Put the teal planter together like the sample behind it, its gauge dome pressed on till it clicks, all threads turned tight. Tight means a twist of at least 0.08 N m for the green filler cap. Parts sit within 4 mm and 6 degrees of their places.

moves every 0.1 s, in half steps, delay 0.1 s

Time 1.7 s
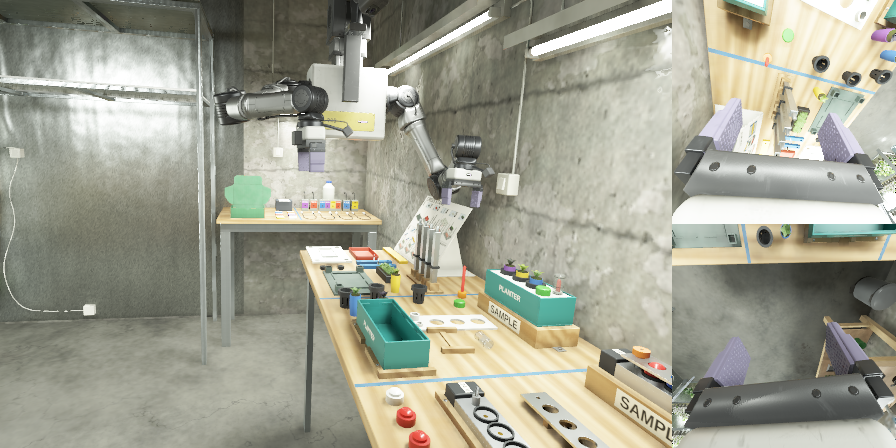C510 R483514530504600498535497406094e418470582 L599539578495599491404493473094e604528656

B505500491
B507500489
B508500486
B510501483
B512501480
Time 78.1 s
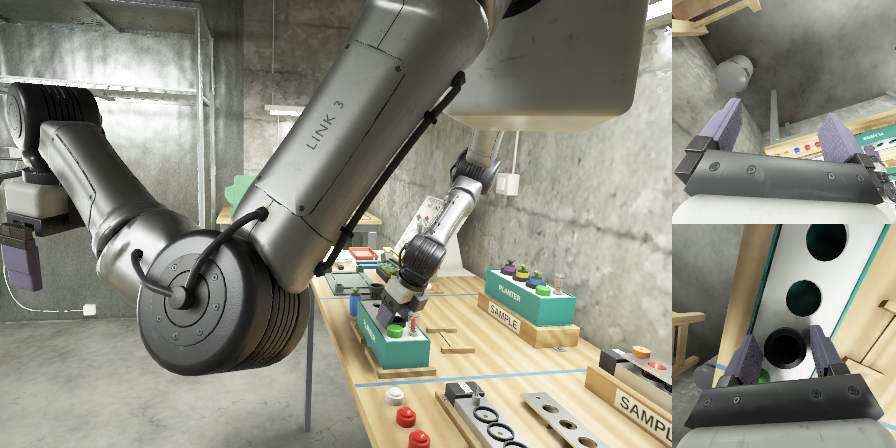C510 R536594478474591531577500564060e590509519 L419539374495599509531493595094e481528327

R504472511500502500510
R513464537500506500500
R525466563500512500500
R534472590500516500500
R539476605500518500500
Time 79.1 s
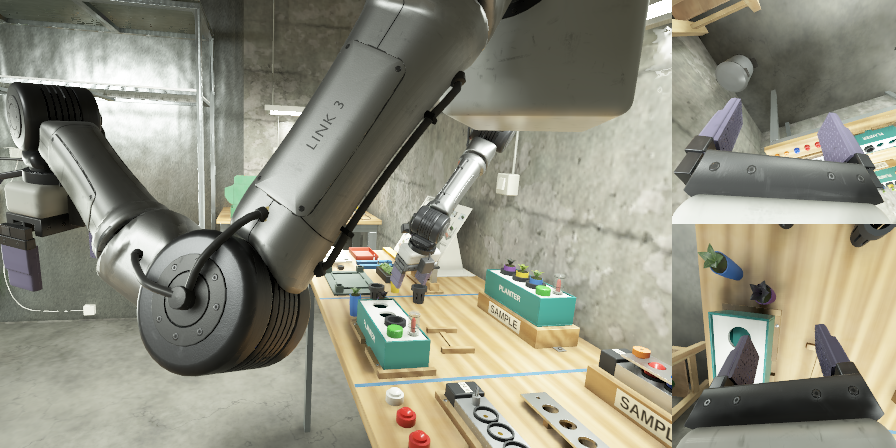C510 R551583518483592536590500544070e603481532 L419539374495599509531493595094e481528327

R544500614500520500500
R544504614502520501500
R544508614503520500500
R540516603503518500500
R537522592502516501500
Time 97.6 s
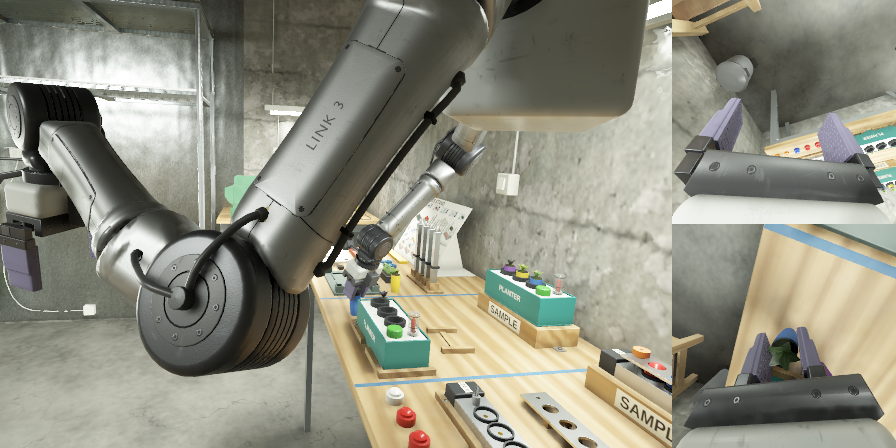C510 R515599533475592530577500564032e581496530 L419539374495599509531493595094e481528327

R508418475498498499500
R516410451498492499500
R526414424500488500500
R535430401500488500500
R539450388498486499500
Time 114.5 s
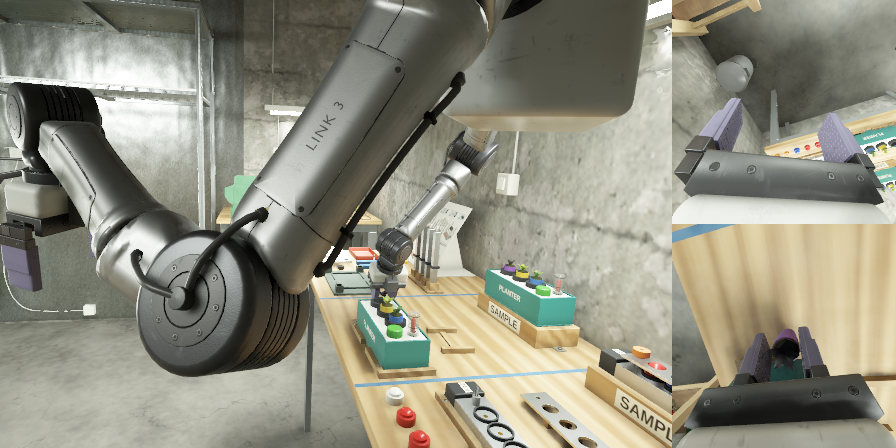C510 R536600528493592539598500518032e590496529 L419539374495599509531493595094e481528327

R500484500
R500466500
R500442500
R498424493500498500500
R494408479500492500500
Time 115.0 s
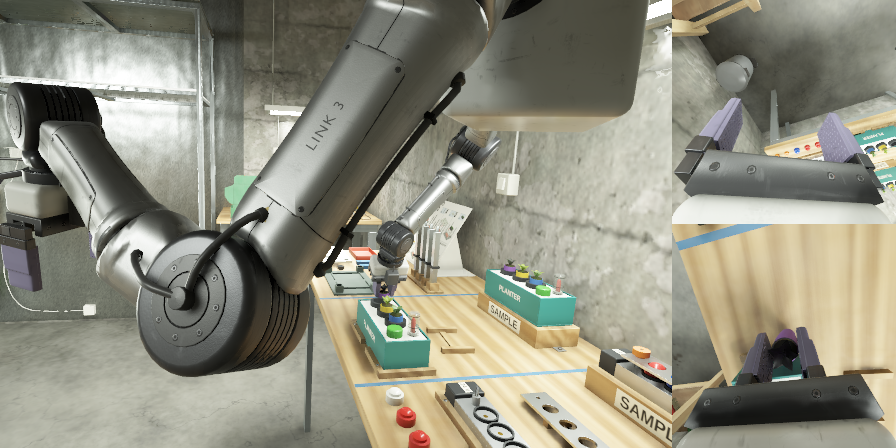C510 R536593528493592539598500518031e592492531 L419539374495599509531493595094e481528327

R490404460500486500500
R483424437498478499500
R480454425498472499500
R482486432500476500500
R488504450502482501500
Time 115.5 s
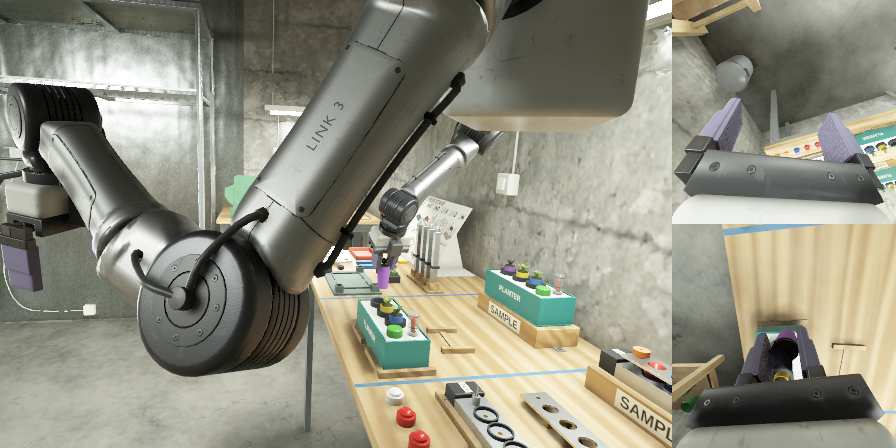C510 R533573516487592537594500533031e595483534 L419539374495599509531493595094e481528327

R492512469500488500500
R497514482
R498512490500498500500
R498508496
R500504500
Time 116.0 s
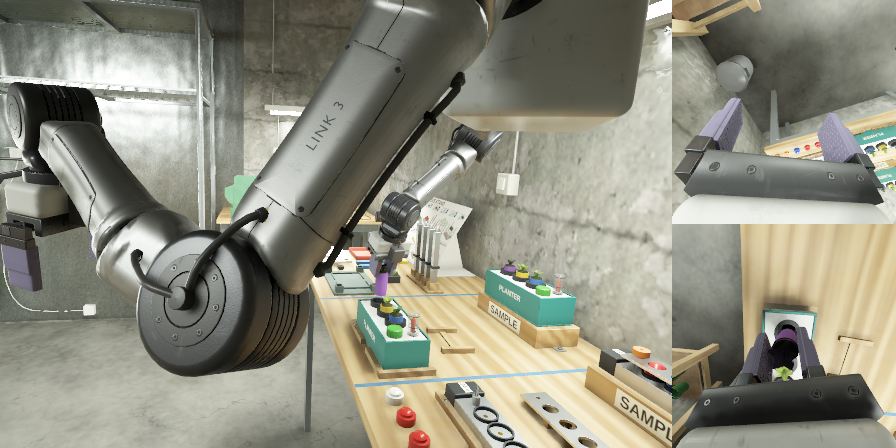C510 R531575508483592536591500542031e593488532 L419539374495599509531493595094e481528327

hold
hold
hold
R500512503
R500524503
R500530500497500500500
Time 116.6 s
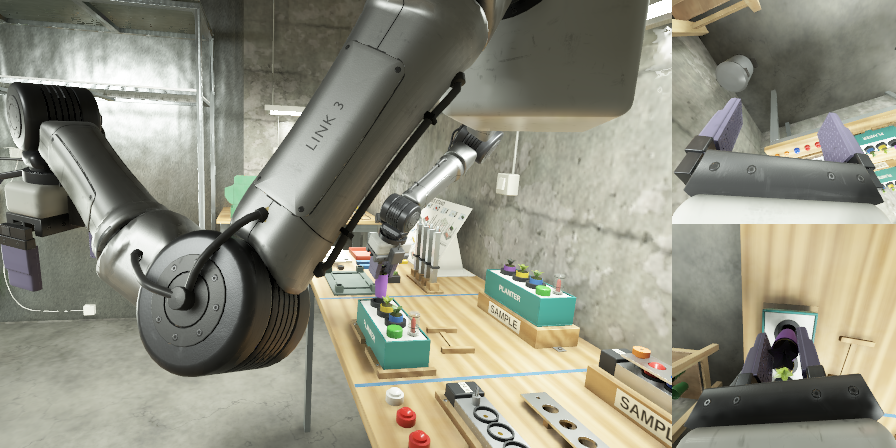C510 R531576508483592537591500542031e592489532 L419539374495599509531493595094e481528327

R500534500
R502536501
R500536500
R498532499
R500530500
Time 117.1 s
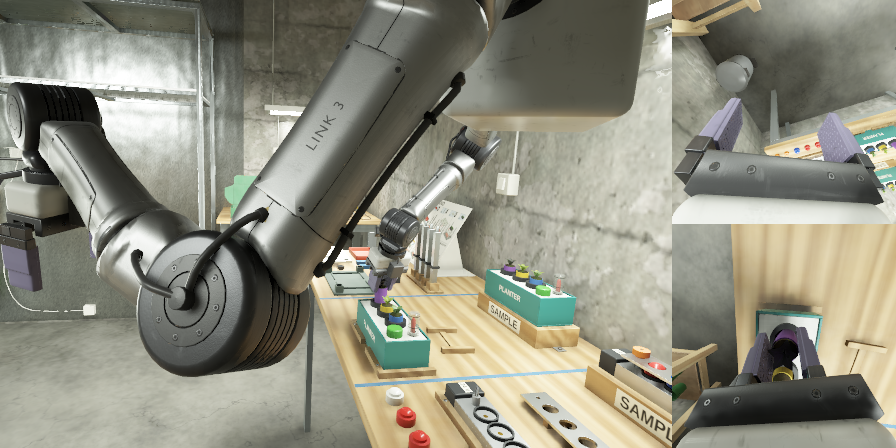C510 R531585508483592535591501542031e591493530 L419539374495599509531493595094e481528327

R500522500
R500516500
hold
hold
hold
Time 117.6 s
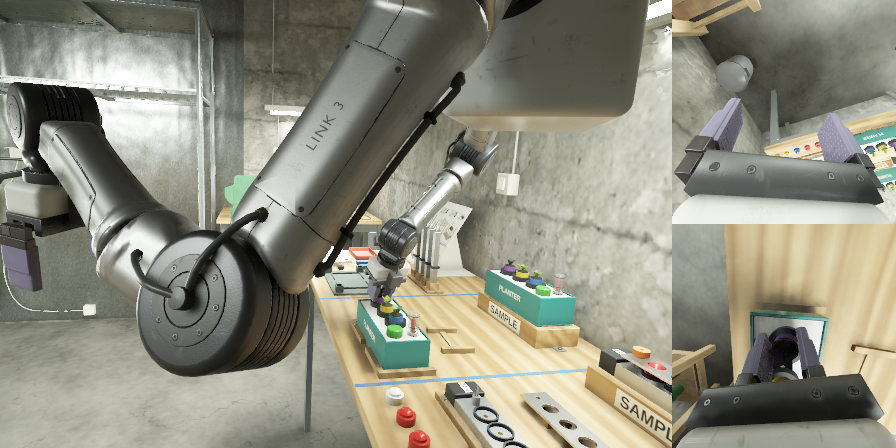C510 R530591508483592535591501542031e590497528 L419539374495599509531493595094e481528327

R500500500500500500513
hold
hold
hold
hold
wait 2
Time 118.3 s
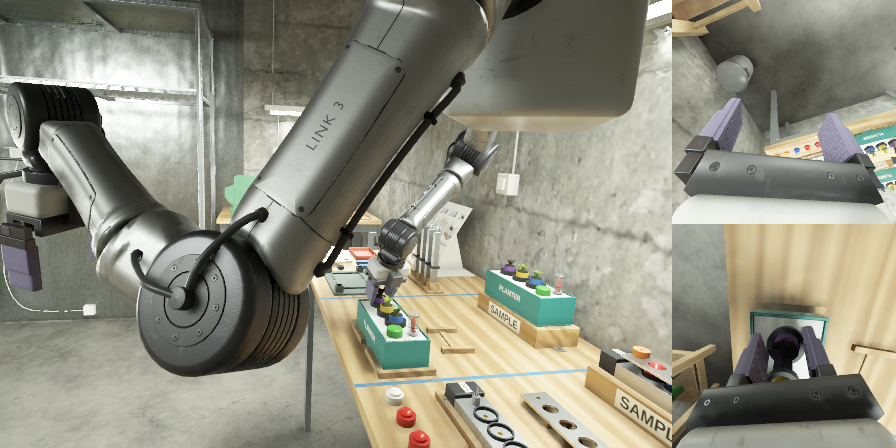C510 R531591508483592535591501542044e590497528 L419539374495599509531493595094e481528327

hold
R500482500
R500464500
R500448503
R500438503
R500428500
R500424500
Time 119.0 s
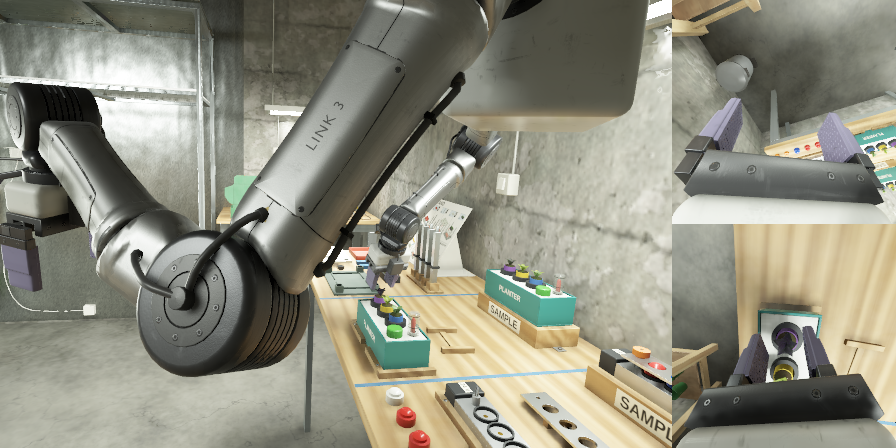C510 R531581508483592535591501542044e592491531 L419539374495599509531493595094e481528327

R500428500
R500440500
R500458500
R500474500
R499488502
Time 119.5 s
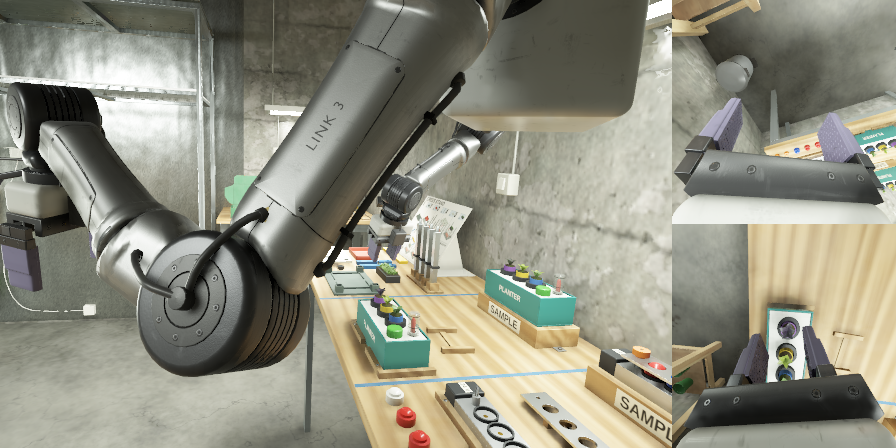C510 R531564508483592535591501542044e595481535 L419539374495599509531493595094e481528327

R500496500
hold
hold
hold
hold
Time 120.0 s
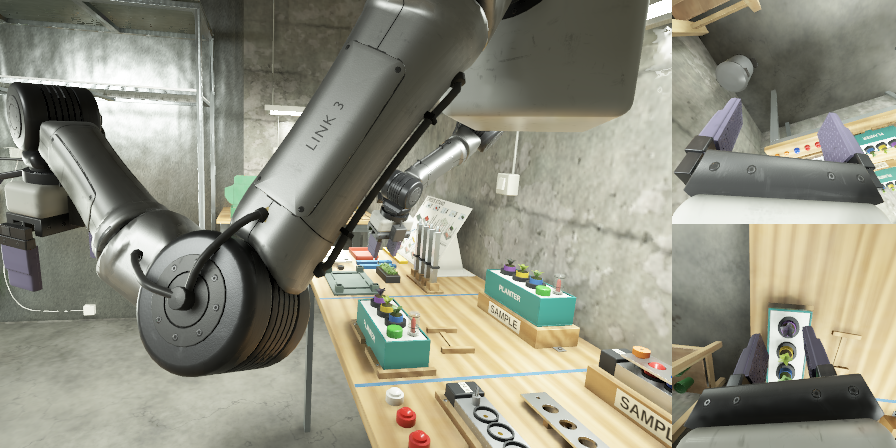C510 R531562508483592535591501542044e596480535 L419539374495599509531493595094e481528327

hold
hold
hold
hold
hold
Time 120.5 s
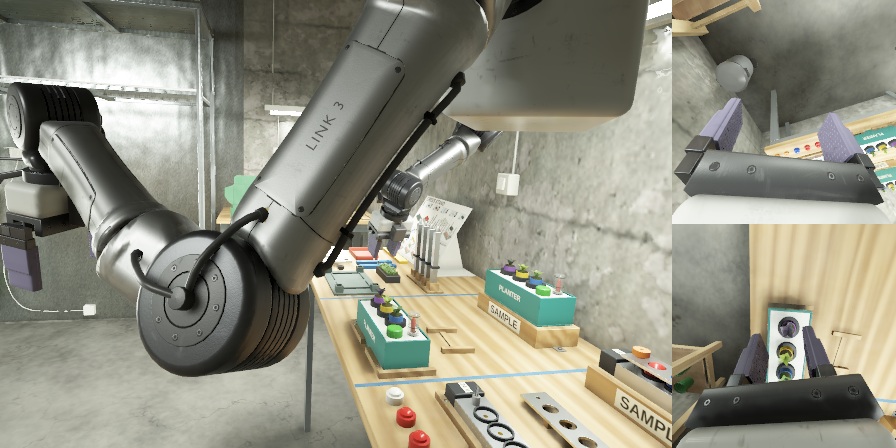C510 R531562508483592535591501542044e596481535 L419539374495599509531493595094e481528327

done
